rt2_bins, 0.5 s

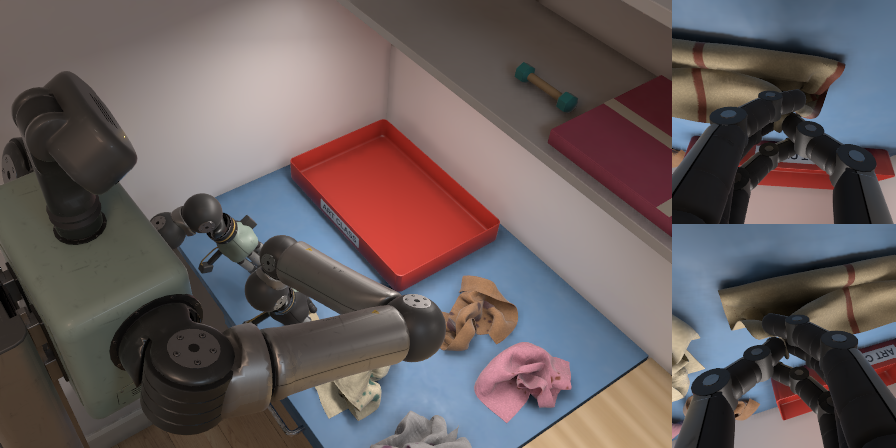R 418 38 84, 44 22 -87, 1 97 25, 0, tips 0 -8 144, 23 -7 143, 0 8 148, -23 -7 143. L 431 214 80, 48 -3 -88, 4 100 -1, 0, tips 0 7 144, 23 7 143, 0 -10 149, -23 7 143. Base. Camera -92 -763 1349, 41 55 -73, 81 -59 1

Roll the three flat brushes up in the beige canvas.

0 105 130 109 136 113 126 255 128 128 128 128 128 128 128 128 128 128 128 128 107 130 109 128 110 128 255 128 128 128 128 128 128 128 128 128 128 128 128 128 128 128
